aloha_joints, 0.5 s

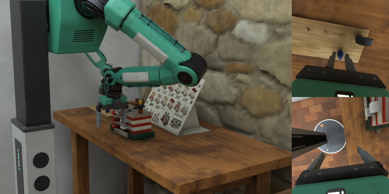R joints 48 32 -116 130 -153 72 22, 198 -65 946, -1 19 -98, 100 0 -1, 110. L joints 67 61 -122 82 82 -38 28, 469 506 864, 0 0 -100, 0 -100 0, 30. Torso joints 897. Base. Camera -639 -1700 1457, 51 83 -21, 85 -53 0
[1.177, 1.069, -2.123, 1.437, 1.433, -0.662, 0.491, 0.27, 0.832, 0.561, -2.031, 2.272, -2.672, 1.265, 0.384, 1.00, 0.897, 0.000, 0.000, 0.000]

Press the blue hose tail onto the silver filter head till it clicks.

[1.175, 1.070, -2.122, 1.435, 1.438, -0.661, 0.485, 0.00, 0.832, 0.561, -2.030, 2.271, -2.671, 1.265, 0.384, 1.00, 0.897, 0.000, 0.000, 0.000]
